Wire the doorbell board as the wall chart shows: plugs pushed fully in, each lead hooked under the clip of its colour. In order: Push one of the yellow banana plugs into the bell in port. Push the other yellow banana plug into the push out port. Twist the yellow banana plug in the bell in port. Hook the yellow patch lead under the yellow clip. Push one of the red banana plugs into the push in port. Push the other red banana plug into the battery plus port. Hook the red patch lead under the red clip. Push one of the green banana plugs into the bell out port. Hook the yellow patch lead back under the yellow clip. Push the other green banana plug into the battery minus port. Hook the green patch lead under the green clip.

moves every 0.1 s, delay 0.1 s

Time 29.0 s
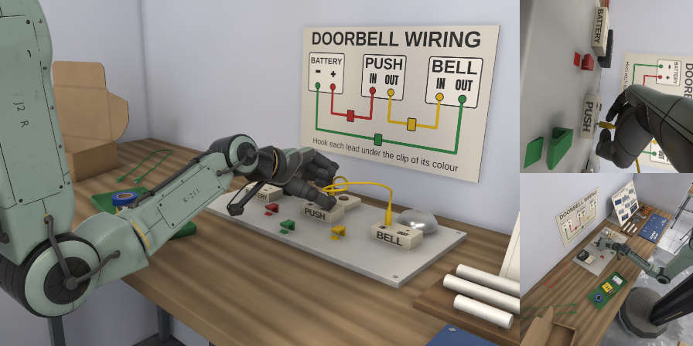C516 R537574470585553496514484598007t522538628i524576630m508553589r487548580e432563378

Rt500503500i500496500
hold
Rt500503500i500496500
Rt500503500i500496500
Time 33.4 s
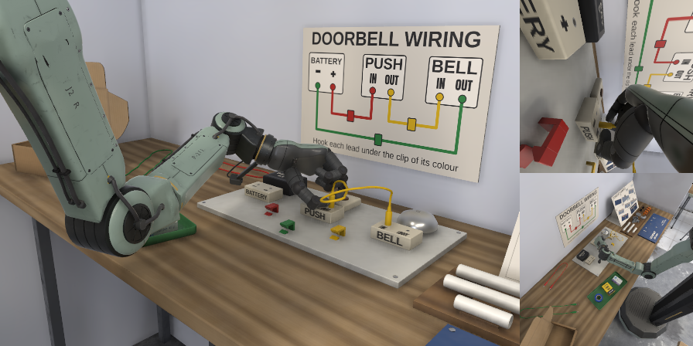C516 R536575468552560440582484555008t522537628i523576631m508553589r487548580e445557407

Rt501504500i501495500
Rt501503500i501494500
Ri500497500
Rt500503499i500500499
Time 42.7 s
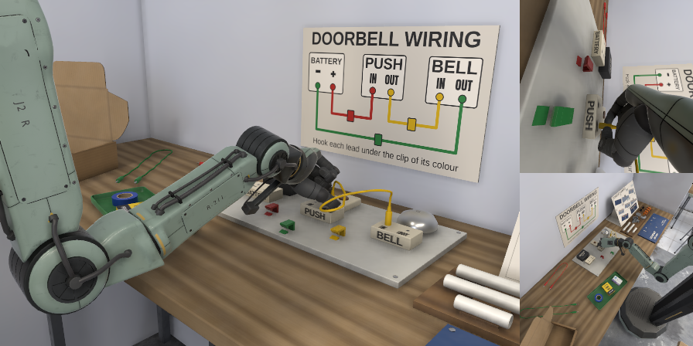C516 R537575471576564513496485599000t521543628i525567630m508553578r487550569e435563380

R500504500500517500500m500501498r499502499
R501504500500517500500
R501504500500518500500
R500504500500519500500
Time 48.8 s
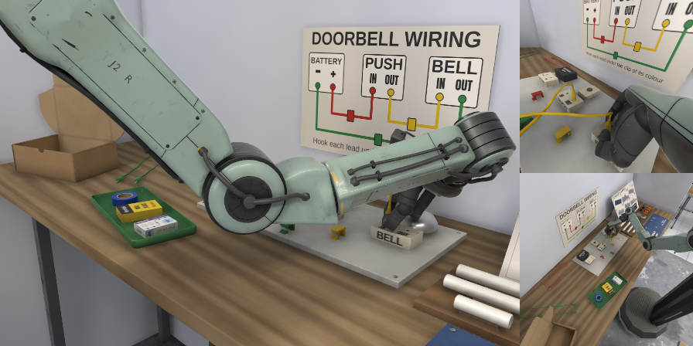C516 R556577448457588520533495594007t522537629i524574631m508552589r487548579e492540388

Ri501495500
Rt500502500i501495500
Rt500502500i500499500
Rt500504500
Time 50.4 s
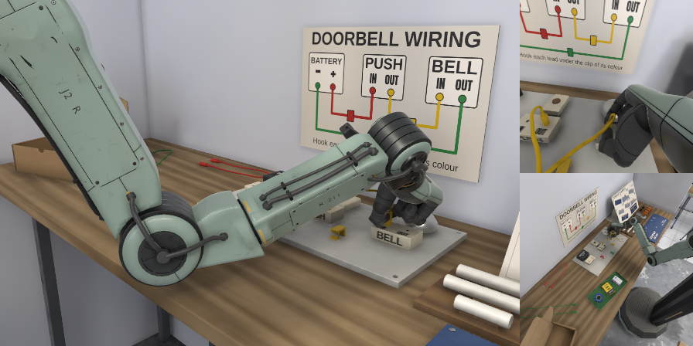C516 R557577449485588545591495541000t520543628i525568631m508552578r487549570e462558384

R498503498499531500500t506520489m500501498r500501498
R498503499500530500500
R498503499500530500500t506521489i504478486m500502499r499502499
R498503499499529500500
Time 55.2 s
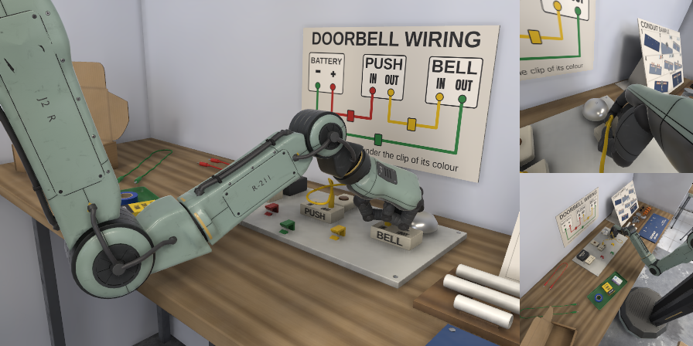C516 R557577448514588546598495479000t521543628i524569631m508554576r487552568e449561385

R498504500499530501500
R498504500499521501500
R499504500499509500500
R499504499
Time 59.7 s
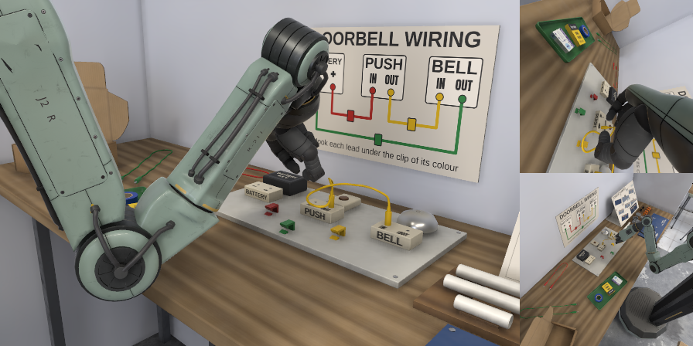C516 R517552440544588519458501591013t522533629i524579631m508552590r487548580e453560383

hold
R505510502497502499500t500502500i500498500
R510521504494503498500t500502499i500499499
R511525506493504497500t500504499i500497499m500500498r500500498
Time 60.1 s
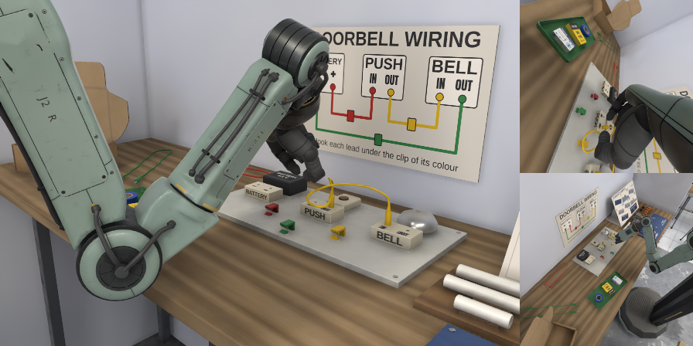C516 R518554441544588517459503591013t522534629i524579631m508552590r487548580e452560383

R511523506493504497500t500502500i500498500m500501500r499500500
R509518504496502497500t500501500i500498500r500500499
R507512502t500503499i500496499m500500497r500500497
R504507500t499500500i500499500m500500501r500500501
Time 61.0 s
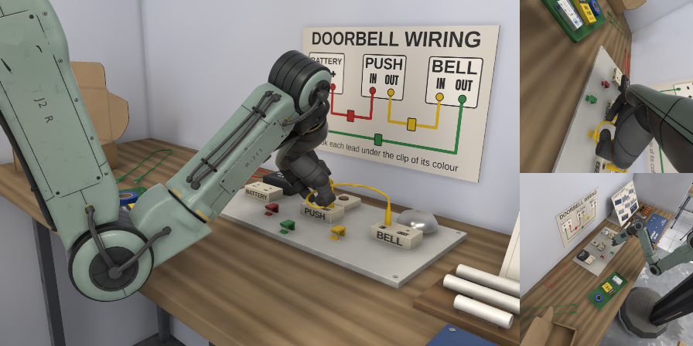C516 R524566443548587507464513592007t522537629i524575631m508552589r486548580e449561384

Rt500504500i501494500
Rt500503500i501494500
Rt500503500i501494500
Rt500503500i501494500
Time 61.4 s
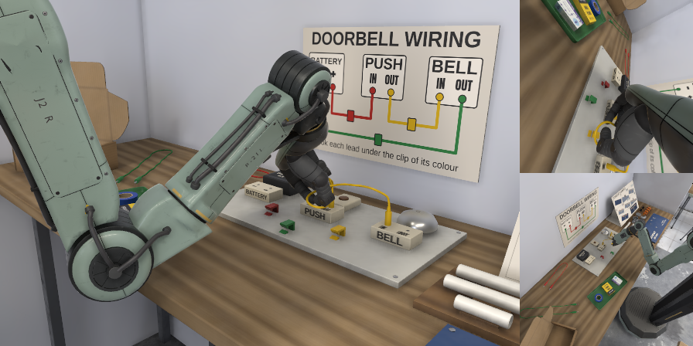C516 R524566443548587507464513592000t522542629i525568631m508552589r486548580e449561384

Rt500504500
R501499499501500501500t500504499i500497499
R504492494504498502500t500504499
R508486488506496503500t500505500
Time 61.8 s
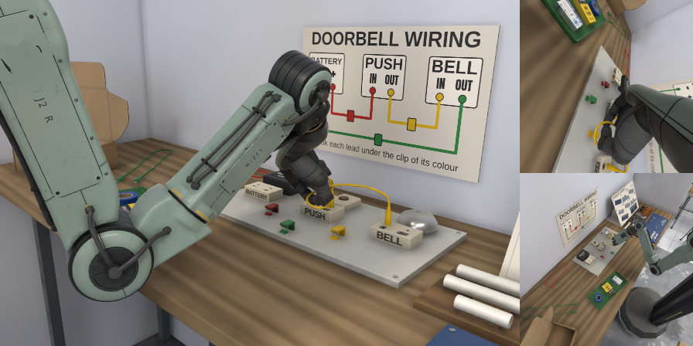C516 R525566442548587508464512592000t522546629i525563631m508552590r486548580e449561384

R514487483506497503500i500498499
R518492481504498502500t500504500i501496499
R519498481503499502500t500505499
R519503482502500502500t500506499
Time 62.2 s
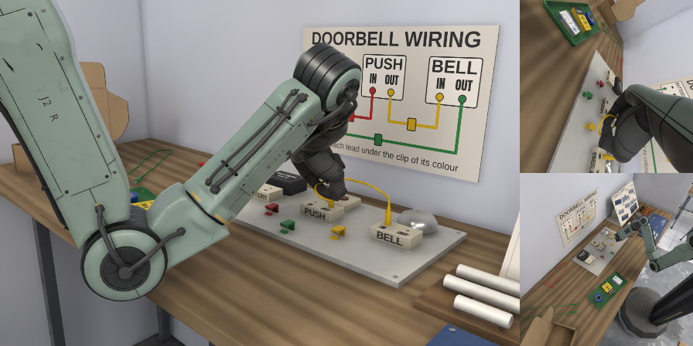C516 R530561436544588517459503591000t522548630i525563631m508552590r486548580e456560382

R519507483501503502500
R520508484499506502500t501503498r500500499
R519510485498508502500t502505496i501494496m500500497r500500497
R518511486499508501500t502508494i501491494m500499496r500500496
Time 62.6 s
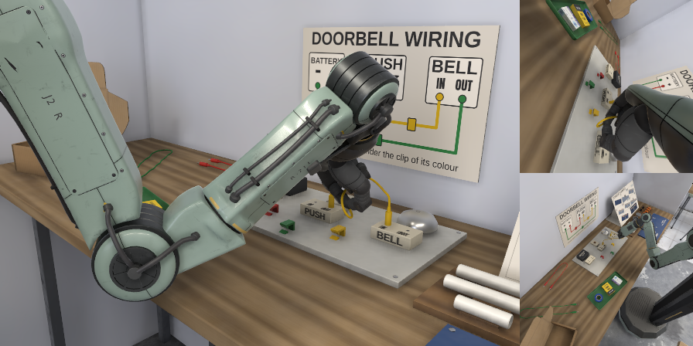C516 R539564428541590516464500593000t522549630i525563632m508552590r486548579e461558379

R516510488499507501500
R513509490499506501500t501508496m500500496r500500496
R508505494499504501500m500500496
Rm500500496r500500497
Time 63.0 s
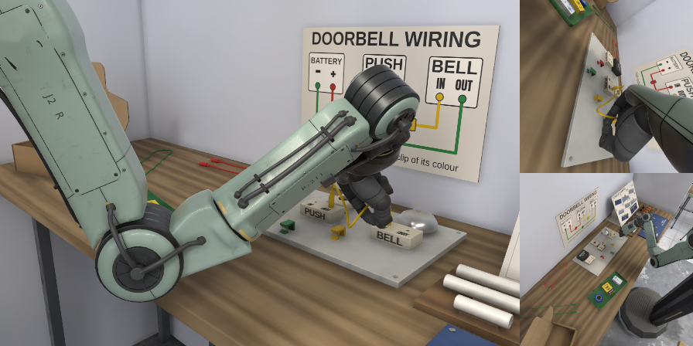C516 R545568423541591512473500596000t522549629i525563631m508552585r486548575e462558379

Rm500500496r500501497
Rm500500496r500501497
Rm500500496r500501497
Rm500500497r500501497
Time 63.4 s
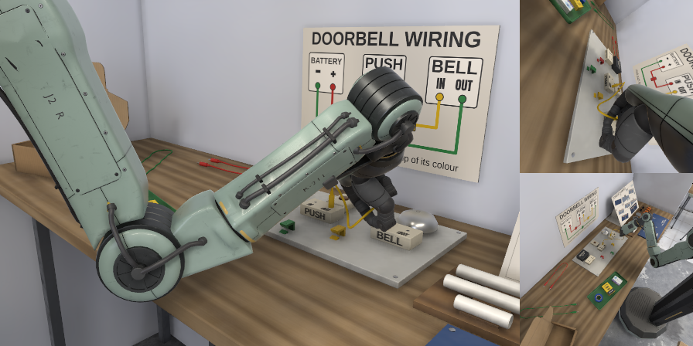C516 R546568422541591511474500597000t522549629i525563631m508552580r486549571e462558378

R500501501i502493495m500501498
R499502505t501500498i500500497m500500502r500500502
R496501508500501500500t501501499i500500499m500500509r500499507
R492495511500506502500t501495500i499505500m500500511
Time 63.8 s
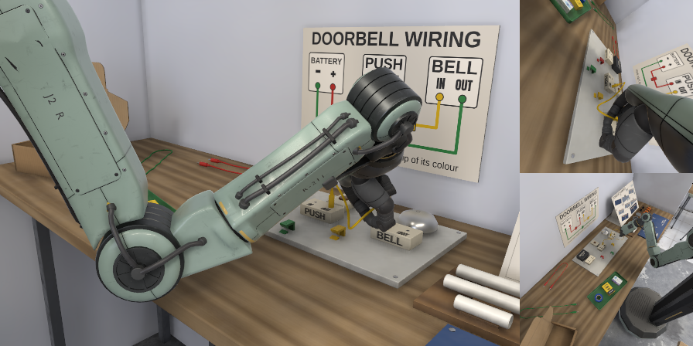C516 R546569423541591511474500597000t522549629i525563631m508553577r486550569e462558379

R489489511499510505500t500492500i499509500m499501510r500499507
R487485507499510506500t500489500i498513499m499501507r500499505
R488483504499509506500t500488500i498516499
R490484502500508505500t500490502i498515499r500500502
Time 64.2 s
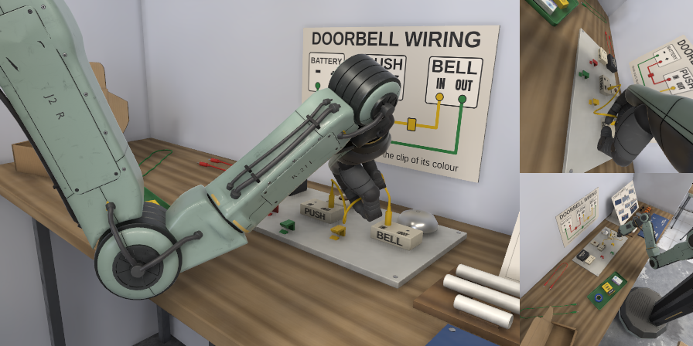C516 R540564427535594504487500599005t522540628i524574630m508553591r486548579e461558381

R493488500500506504500t500494500i499511499
R497494500t500498500i500504500
R499498500i500496501m500500499
Ri500493501m500500498
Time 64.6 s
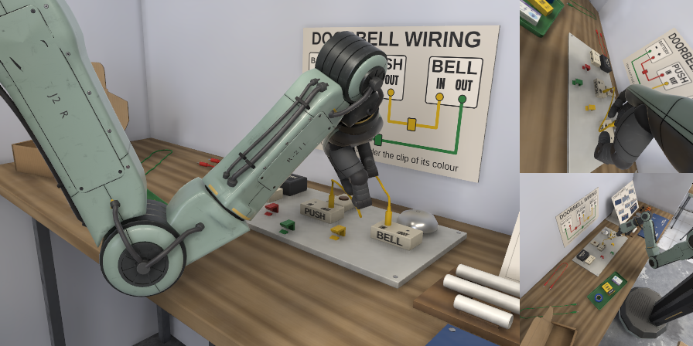C516 R538559427531595502495500600018t522533629i522587629m507553592r486548580e461558382

hold
Ri500497500
R501501500
R502502501t500502500i501496500
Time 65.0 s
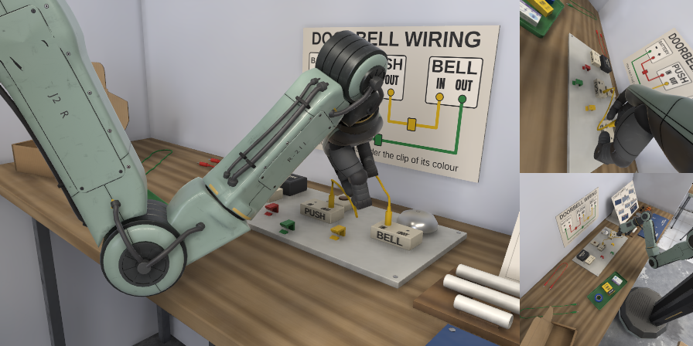C516 R538559427531595502494500600015t522533629i523581630m508553590r486548580e462558382

R502502502t500503500i501495500
Rt500503500
R500500500t500503500i500497500
Rt500499500i500499500
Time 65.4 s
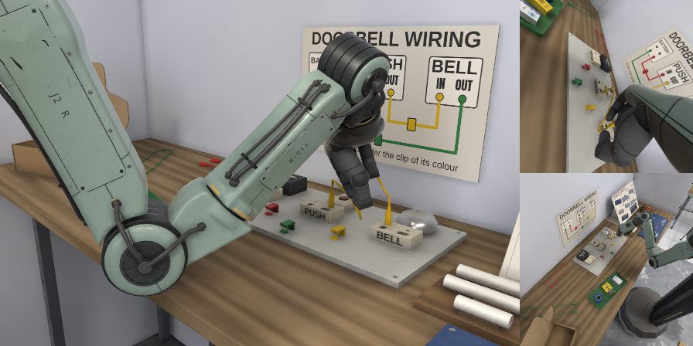C516 R538560428531595502494500600009t522536629i524576630m508553590r486548580e462558382

Rt500501499i500497499m500500498r500500498
Rt500500499i500498500m501500500r501500500
Rt500504500i500495500m500500501r500500501
Rt500504501m500500501r500500501
Ri501495500
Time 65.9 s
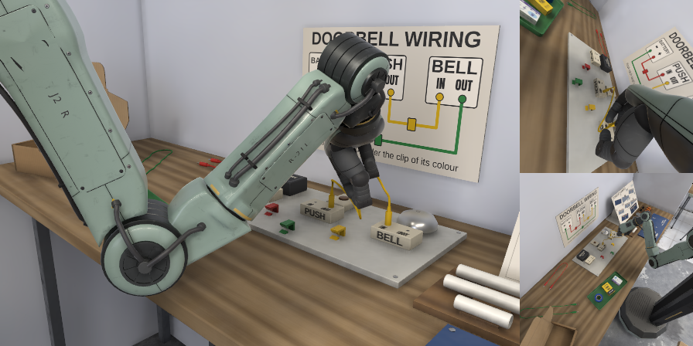C516 R538560427531595502494500600004t522539629i524572630m508552590r487548580e462558382

Rt500503500i501495500
Rt500503499i501495500
Rt500504499i500495500
Rt500504500i500495500
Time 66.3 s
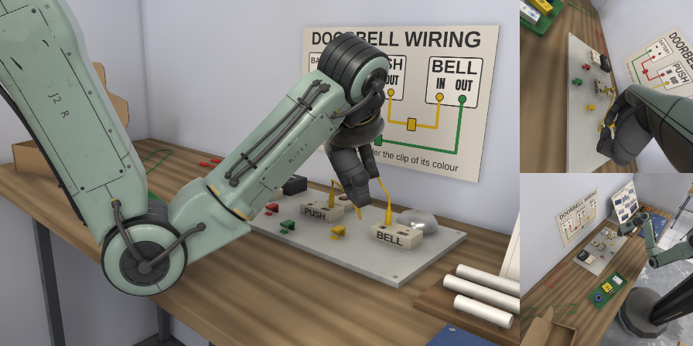C516 R538560427531595502494500600000t522542628i525566631m508553589r487548580e462558382

Rt500504500i500495500
Rt500504500i501495499
Rt500504500i501496499
Rt500504500
Rt500505500
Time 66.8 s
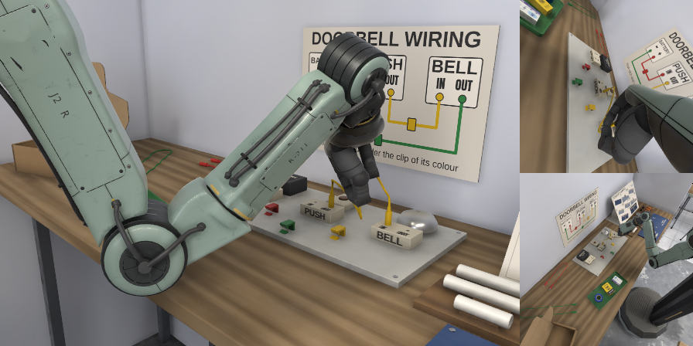C516 R538560427531595502494500600000t522546629i526562631m508552589r487548580e462558382

Rt500505499
Rt500506499
Rt500506499
Rt501501499i500501499
Rt501497499i499504499
Rt501493499i499507499
Rt500491499i498509499
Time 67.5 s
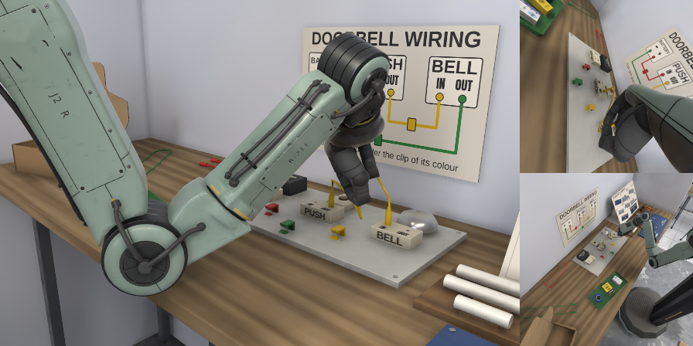C516 R538560427531595502494500600000t522546629i525566631m508553589r487548580e462558382

Ri499507500
hold
hold
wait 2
R500501501497502493500
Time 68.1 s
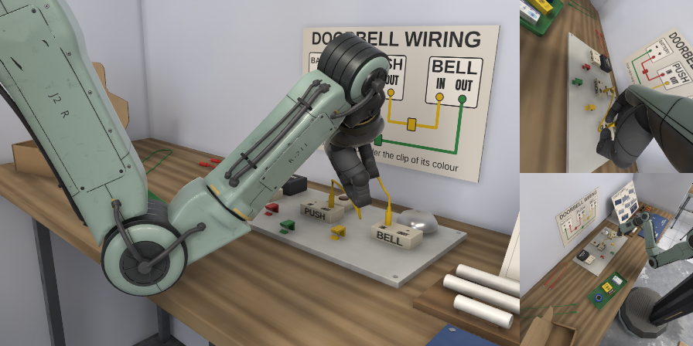C516 R538560427531595502494500600005t522539629i524573631m508553589r487548580e462558382

R500503501493504484500
R500503502491505480500
R500502501491505479500
R500501500494503485500
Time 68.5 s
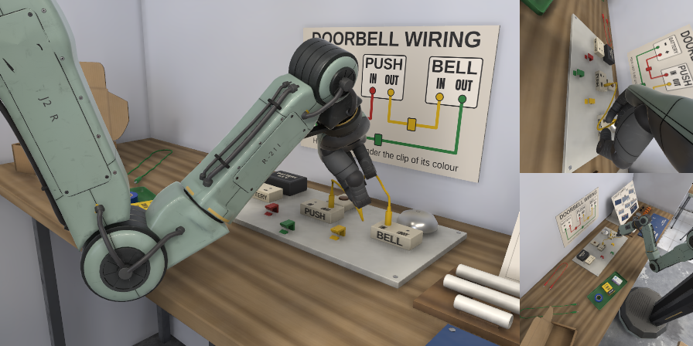C516 R539561427548587492500509600005t522539629i524573631m508553589r487548580e453560382

hold
hold
R504503503
R507505506
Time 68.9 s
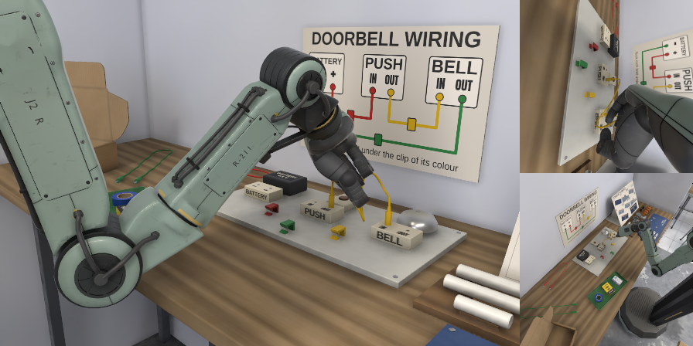C516 R540561427559580486505514599005t522539629i524573631m508553589r487548580e447562381

R505503505
hold
hold
Rt500503500i500498500
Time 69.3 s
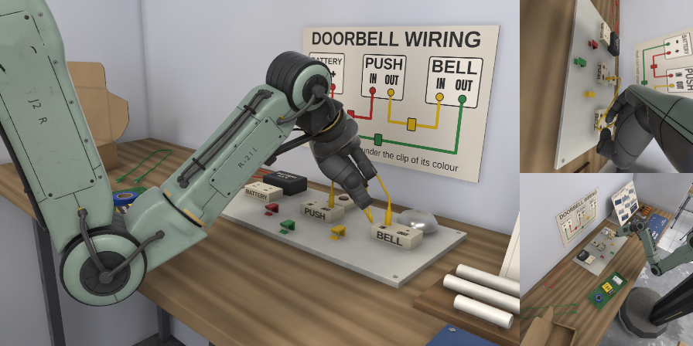C516 R542562429559580486505514599005t522539629i524573631m508553589r487548580e448561382

Rt500507500i500495500
Rt500506500
Rt500504500i500495500
Rt500503500i500495500
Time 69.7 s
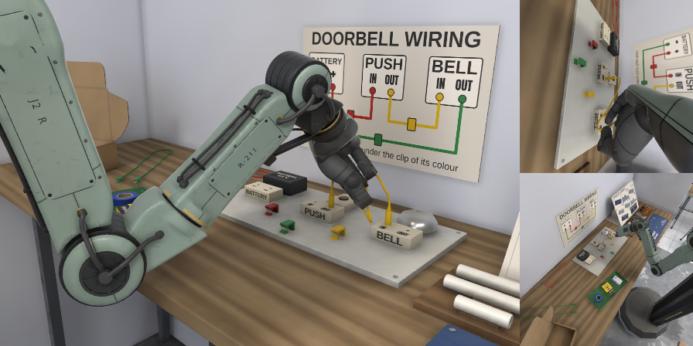C516 R542562429559580486505514599000t522544629i524570631m508552589r487548580e448561382

Rt500503500i501495500
Rt500503500i501495500
Rt500504500i501495499
Rt500504500i500495499
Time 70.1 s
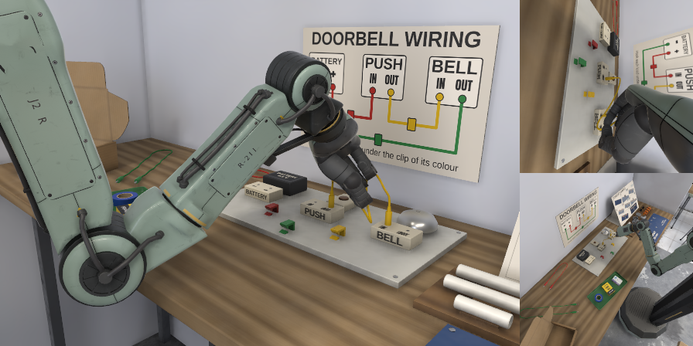C516 R542562429559580486505514599000t522548629i525564631m508552589r487548580e448561382

Rt500505499i500495498
Rt501506499
Rt501503499i501499499
Rt501503497i501496497m500500499r500500499
Rt501506496i501493496m500500497r500500497
Rt501508495i501491495m500500496r500500496
Rm500500496
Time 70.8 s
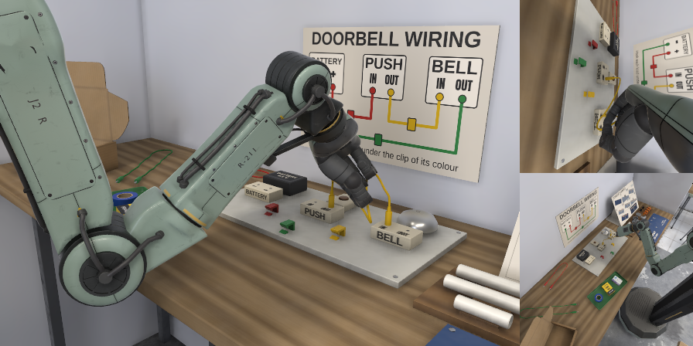C516 R542562429559580486505514599000t522549629i525563631m508553587r487549578e448561382

R499499499500498499500t502507496i502493495r500500498
R494495498503490496500t501500498i500500497m500499500r500500501
R490491497506482493500t501490501i499510499m500500503r500500503
R489491495507479492500t500485501i497516500r500500504
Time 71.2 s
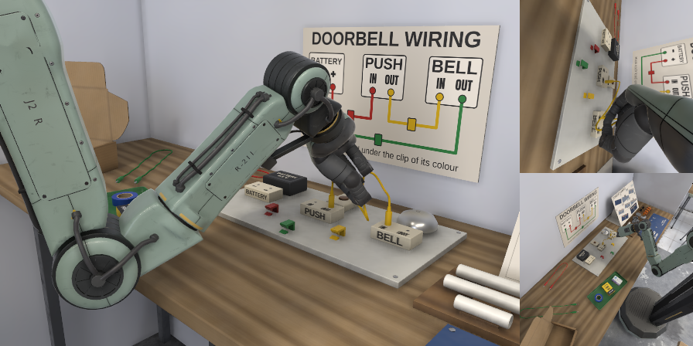C516 R540560429563578495495511599000t522549628i525564630m508552585r487548576e446562381

R491492494507479492500t500486502i498514501m500500503
R492495494507479492500m500500503
R493496494507479492500t500497499
R494497493507479492500
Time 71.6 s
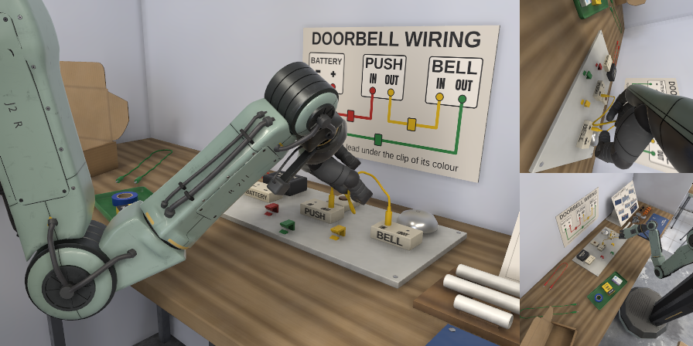C516 R536557428569568525464503593012t522534630i523579631m508552589r487548580e442563377

R494497492507478492500
R495498492507478492500
R496499493506482493500
R498499496503490497500
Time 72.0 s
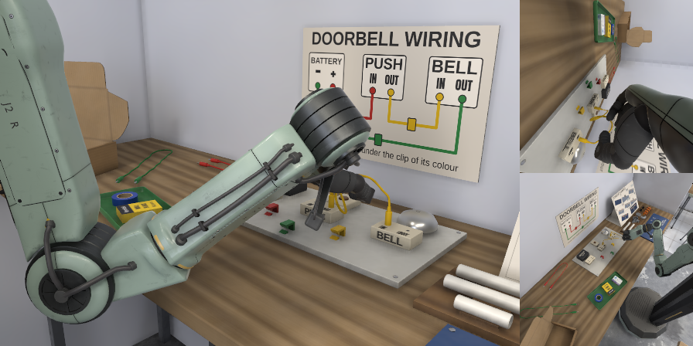C516 R533555425565555553436500577013t522534629i523579631m508552590r487548580e444562374

hold
hold
R500501500500500500500
hold
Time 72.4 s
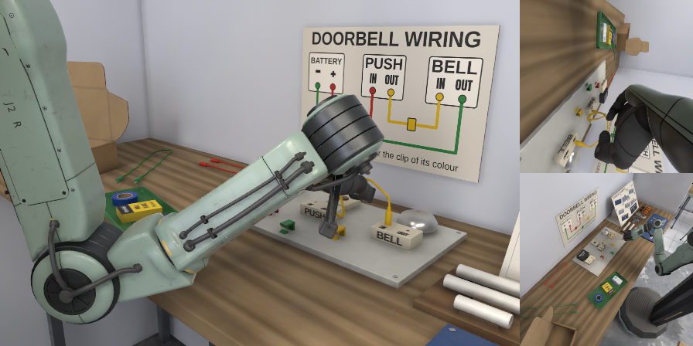C516 R533554425562553558432500573013t522534629i523579631m508552590r487548580e446562374

R500500500
R496496508497505503500
R491492517493511505500
R488492521491516507500
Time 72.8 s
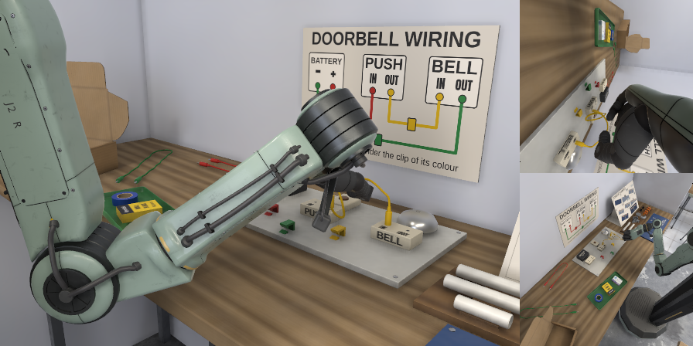C516 R532553428565558550438501579013t522534629i523579631m508552590r487548580e444562375

R488494520489521509500
R490496519489522509500
R492497519489521509500
R492499519489520509500
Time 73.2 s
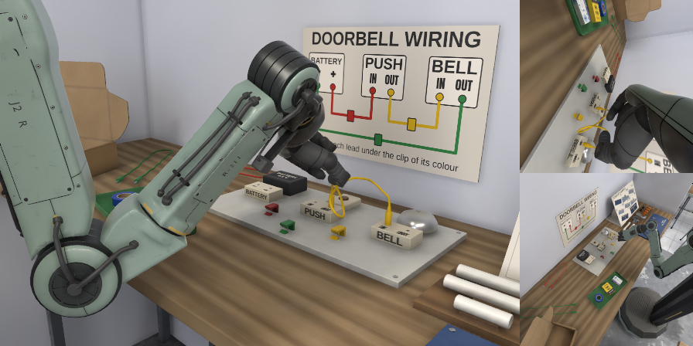C516 R528552434567571521462508592013t522534629i523579631m508552590r487549580e442563378

R491499520490519508500
R494499514494512505500
R497499505498505502500
hold
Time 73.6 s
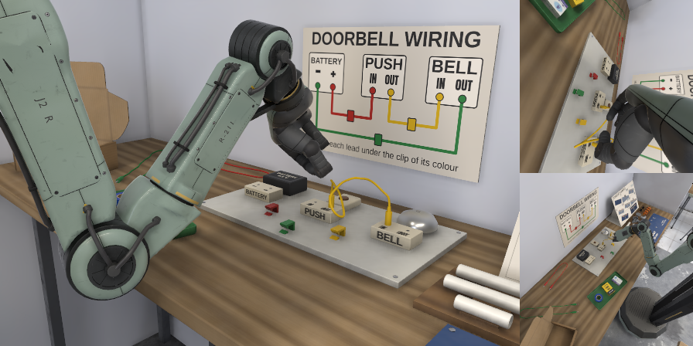C516 R524552440561579496483518597013t522534629i523579631m508552590r487549580e447561385

hold
R505502493499491501500
R510506487497483501500
R513511488497481501500
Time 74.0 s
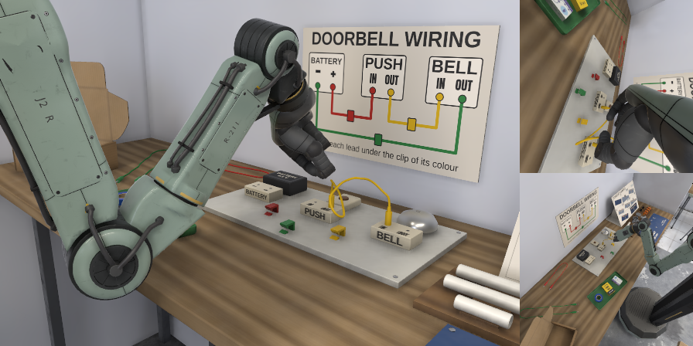C516 R526553438561579502471519594013t522534629i523579631m508552590r487549580e450561384

R513513493497483501500
R512513497498490501500
R509512500t500502500i500498500
R505506501t500505500i501495500
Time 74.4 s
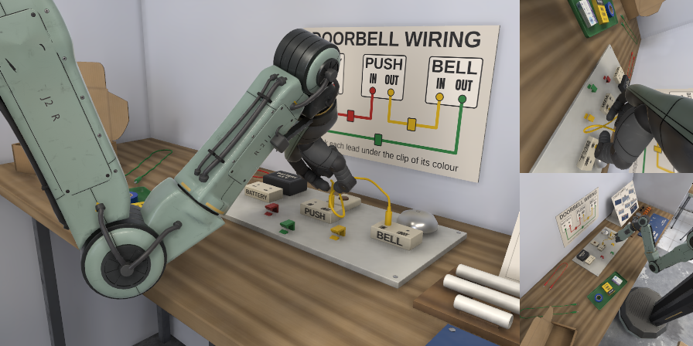C516 R531558436559580510456521587013t522534629i523579631m508552590r487549580e454560384

R501501500i501495500
Ri501495500
Ri500495500
Rt500501500i500495500
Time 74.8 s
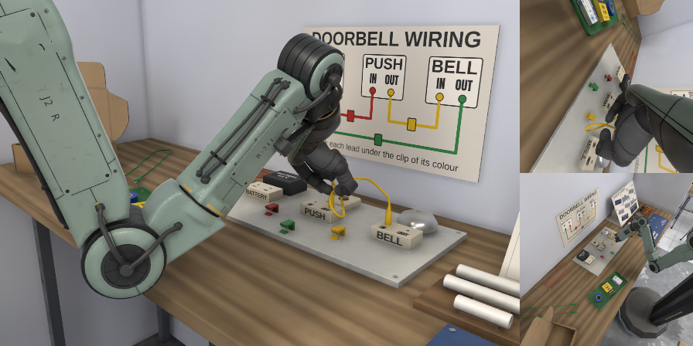C516 R532559436559580510456521587005t522538629i524573631m508552590r487549580e454560384

Rt500502500i500495500
Rt500502500i501495500
Rt500504500i501495500
Rt500504500i501495500
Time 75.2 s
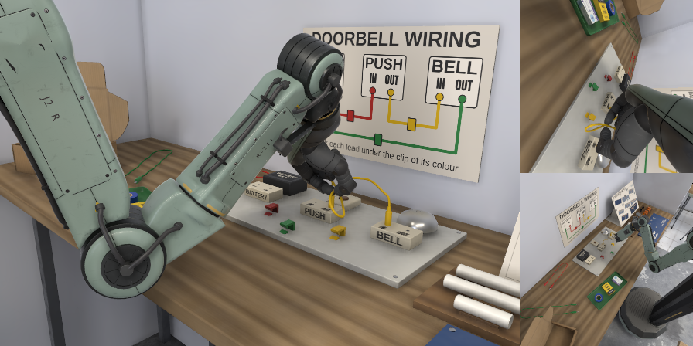C516 R532559436559580510456521587000t522540629i525567631m508552590r487549580e454560384

Rt500504500i500495499
Rt500504500i500495499
Rt500505500i501495499
hold
Rt500501499i500498499
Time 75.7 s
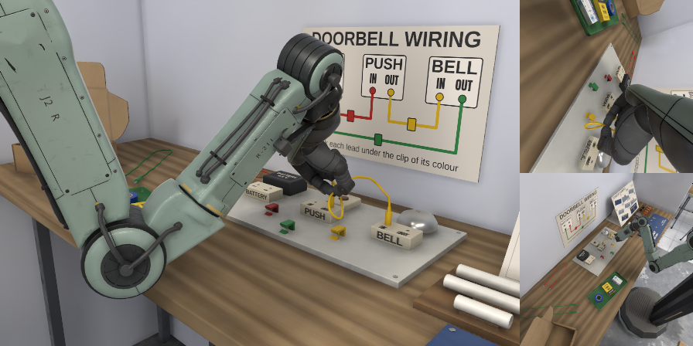C516 R532559436559580510456521587000t522545630i525563632m508552590r487549580e454560384

Rt500504497i500495497m500500498r500500499
Rt501507496i501493495m500499496r500500496
Rt501509496i502492495
Rm500500496r500500496
Rm500500496r500500497
Rm500500496r500500497
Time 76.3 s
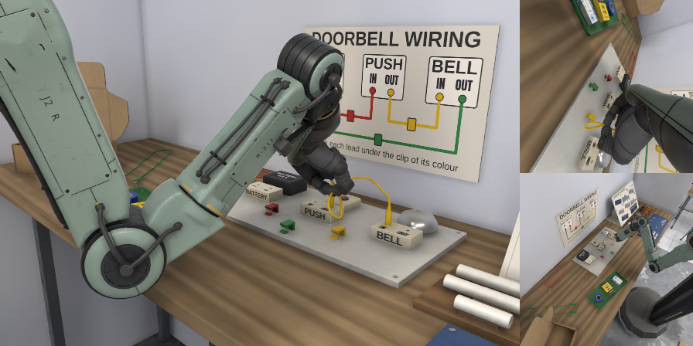C516 R532559436559580510456521587000t523546629i526562631m508552585r487549575e454560384

Rm500500496r500500497
Rm500500496r500501497
R501501498m500500496r500501497
R507506489503498503500m500500497r500501497
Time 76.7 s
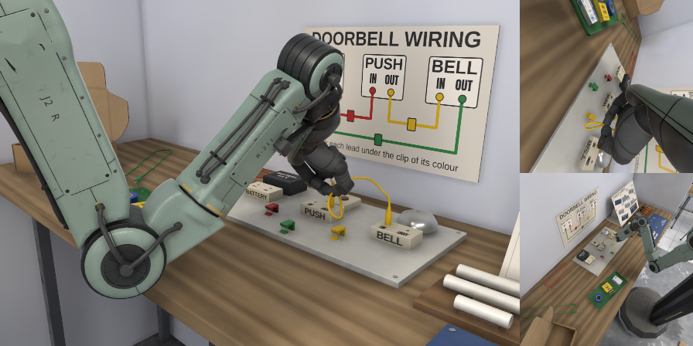C516 R532559436559580510456521587000t523546629i526562631m508552580r487549571e454560383

R512513480507497507500m500501497r500501497
R515519475509499508500
R514523477510504508500m500502498r500502498
R507526485510514507500
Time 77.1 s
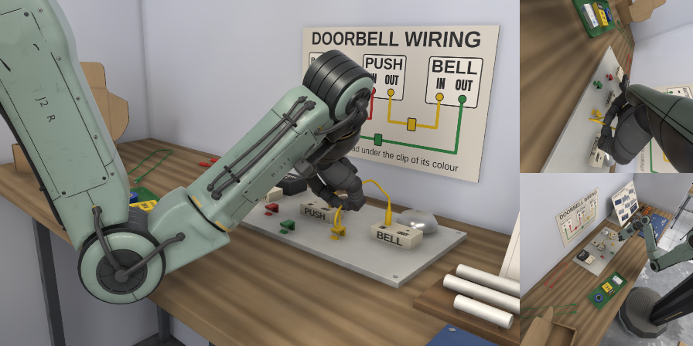C516 R536565429552583518453510588000t523546629i526562631m508553577r487550568e455560380

R501527494508523506500
R496525501506527504500
R494521506504527503500
R494515509502528502500
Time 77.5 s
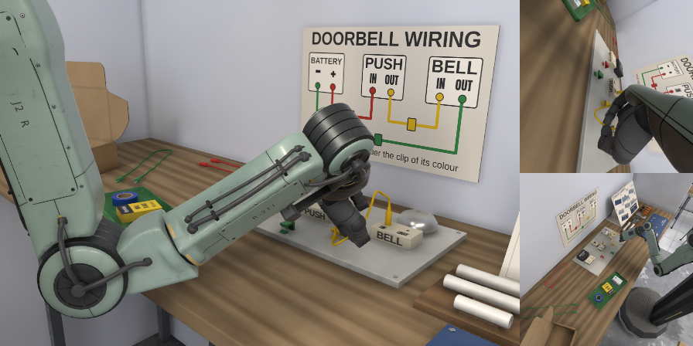C516 R537576425549586515481494598000t523546629i526562631m508554575r487552567e443562376

R494510510500529501500
R494506511499528500500
R494504512498526500500
R496503513498525501500
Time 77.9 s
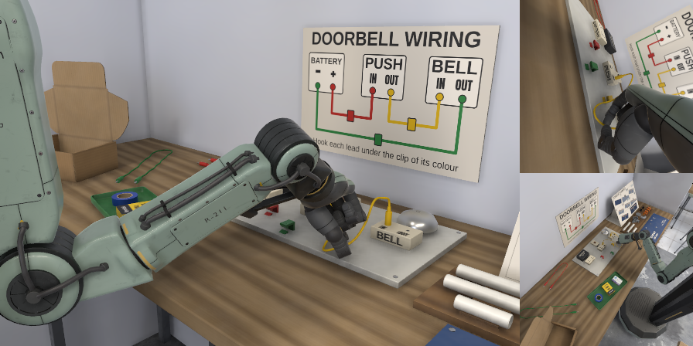C516 R535582428547588495524493597000t523546629i526562631m508554575r487552567e430563375

R497504513498525501500
R500504515497524501500
R502503517497525502500
R502501513498518501500
